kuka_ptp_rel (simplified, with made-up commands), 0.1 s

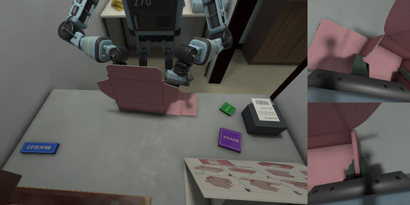R joints 69 32 -77 104 28 -79 71, 510 -131 801, 48 -1 -88, 0 -100 1, 11. L joints 48 25 -42 105 30 -81 53, 515 122 822, 41 -23 -88, 6 -96 27, 0. Torso joints 459. Base. Camera 980 89 1390, -60 -8 -80, -8 100 -4

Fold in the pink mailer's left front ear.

R: PTP_REL {A1 0.01, A2 -0.02, A3 0.01, A4 -0.05, A5 0.02, A6 0.02, A7 -0.03}
R: GRIP(0.0)
L: PTP_REL {A1 2.11, A2 -2.93, A3 -1.93, A4 -2.80, A5 -2.16, A6 -2.00, A7 0.32}
